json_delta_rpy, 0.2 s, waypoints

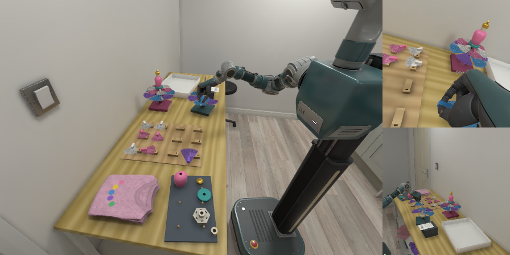R 435 -389 160, 18 24 -95, 87 -49 4, 0, tips 15 37 124, 16 57 125, 6 45 63, -10 42 56, -22 42 51. Base. Camera 555 506 634, -6 -80 -60, -100 5 2

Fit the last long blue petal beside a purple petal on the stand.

{"arm": {"position": {"x": -23.9, "y": -40.9, "z": 9.4}, "rotation": {"roll": -0.1, "pitch": 0.7, "yaw": -17.5}, "thumb": {"thumb_x": 2.0, "thumb_y": 10.4, "thumb_z": -3.7}, "index": {"index_x": 1.5, "index_y": -10.6, "index_z": -3.7}, "middle": {"middle_x": -0.1, "middle_y": -0.2, "middle_z": 0.6}, "ring": {"ring_x": 0.0, "ring_y": -0.1, "ring_z": 0.1}, "little": {"little_x": 0.7, "little_y": -0.7, "little_z": 0.5}}, "base": {"forward": -0.1, "left": -0.1, "turn_left": 0.0}}
